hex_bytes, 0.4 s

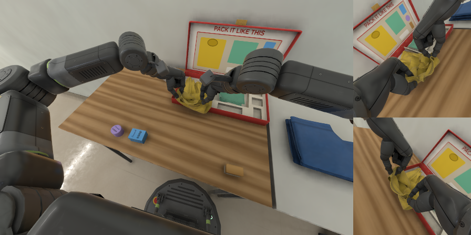R 91 346 307, -19 98 -3, -21 -1 98, 0, tips 16 41 123, 17 55 124, 7 46 63, -10 43 56, -22 42 51. L -7 345 342, 12 98 -14, -77 0 -64, 0, tips 15 -40 123, 17 -54 124, 7 -45 63, -10 -43 56, -22 -42 51. Base. Camera 456, -3 83 56, 100 4 0

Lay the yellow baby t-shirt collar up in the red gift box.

78D9CA6E58248D992BFFF8008008008008008008008008008008008008008008006EF6916C67DF8E96CAFFF800800800800800800800800800800800800800800800800800800
